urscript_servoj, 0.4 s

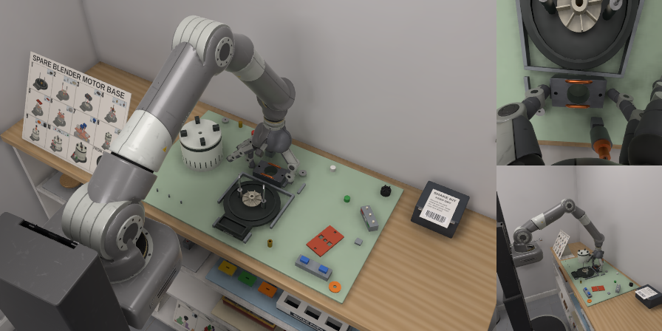R joints 5 58 -4 87 -8 47 -110, 638 -83 43, -9 1 -100, 7 100 0, 107, tips 0 -66 176, 30 125 157, 0 64 178, -30 125 157. Torso joints 934. Base. Camera -338 -505 1197, 61 31 -73, 43 -90 -2
servoj([0.0923, 1.0036, -0.0686, 1.5176, -0.1336, 0.8290, -1.9142])
rq_move(75)
set_thumb([0.000, -0.066, 0.176])
set_index([0.030, 0.125, 0.157])
set_middle([0.000, 0.064, 0.178])
set_ring([-0.030, 0.125, 0.157])
set_torso([0.934])
set_base([0.000, 0.000, 0.0000])

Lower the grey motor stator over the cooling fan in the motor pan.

servoj([0.0938, 1.0019, -0.0673, 1.5236, -0.1302, 0.8182, -1.9131])
rq_move(87)
set_thumb([0.000, -0.060, 0.176])
set_index([0.030, 0.125, 0.156])
set_middle([0.000, 0.059, 0.178])
